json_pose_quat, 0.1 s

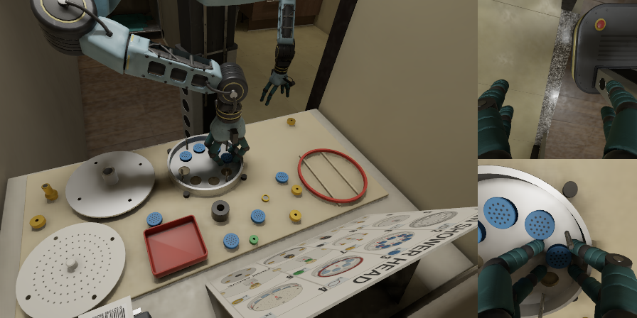R 340 -219 831, 0 0 -100, 28 96 0, 26, tips 18 -23 131, 19 19 130, -19 21 131, -19 -21 131. L 0 310 640, 0 0 -100, 0 -100 0, 112, tips 19 66 131, 19 -66 131, -19 -66 131, -19 66 131. Base. Camera 744 -527 1358, -52 45 -73, 59 80 8
{"right": {"position": [0.340, -0.219, 0.831], "rotation": [0.001, 0.141, 0.990, 0.001], "gripper": 0.026, "thumb": [0.018, -0.023, 0.131], "index": [0.019, 0.019, 0.130], "middle": [-0.019, 0.021, 0.131], "ring": [-0.019, -0.021, 0.131]}, "left": {"position": [0.000, 0.310, 0.640], "rotation": [0.000, -1.000, 0.000, 0.001], "gripper": 0.112, "thumb": [0.019, 0.066, 0.131], "index": [0.019, -0.066, 0.131], "middle": [-0.019, -0.066, 0.131], "ring": [-0.019, 0.066, 0.131]}, "base": [0.000, 0.000, 0.000]}

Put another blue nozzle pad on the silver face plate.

{"right": {"position": [0.340, -0.222, 0.834], "rotation": [0.001, 0.141, 0.990, 0.000], "gripper": 0.034, "thumb": [0.018, -0.024, 0.131], "index": [0.019, 0.027, 0.132], "middle": [-0.019, 0.023, 0.131], "ring": [-0.019, -0.023, 0.131]}}
